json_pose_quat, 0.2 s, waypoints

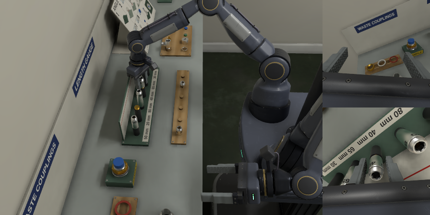R 590 -253 88, 0 0 -100, 54 84 0, 37. L 322 342 321, 98 -7 -21, -15 -89 -43, 110. Base. Camera 373 743 1047, 9 -66 -74, -100 -8 -5
{"right": {"position": [0.590, -0.253, 0.088], "rotation": [0.000, 0.279, 0.960, 0.000], "gripper": 0.037}, "left": {"position": [0.322, 0.342, 0.321], "rotation": [0.120, -0.751, 0.200, -0.618], "gripper": 0.110}, "base": [0.000, 0.000, 0.000]}

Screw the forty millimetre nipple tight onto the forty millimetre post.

{"right": {"position": [0.590, -0.252, 0.089], "rotation": [0.000, 0.198, 0.980, 0.000]}, "left": {"rotation": [0.120, -0.750, 0.200, -0.619]}}
